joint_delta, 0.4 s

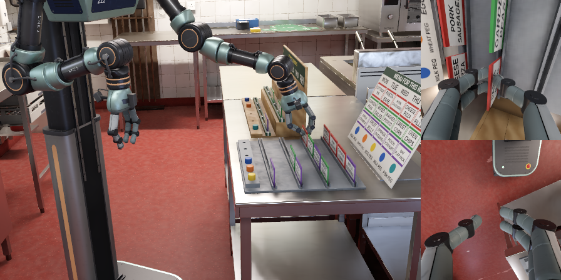R joints -24 2 133 2 -109 -90, 276 -241 169, 0 0 -100, -2 100 0, 26, tips 0 -22 146, 12 21 147, -12 21 147. L joints 32 0 46 -10 -58 28, 651 275 67, 34 15 -93, -85 -38 -37, 3, tips 0 11 146, 12 -9 147, -12 -9 147. Torso joints 945. Base. Camera 976 -1212 594, -39 85 -35, 91 40 -4

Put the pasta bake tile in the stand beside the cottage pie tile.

R499500501500500500499t500499501i500500500m500500500 L462502628509409482497t500491496i500507497m500506497 B500500500
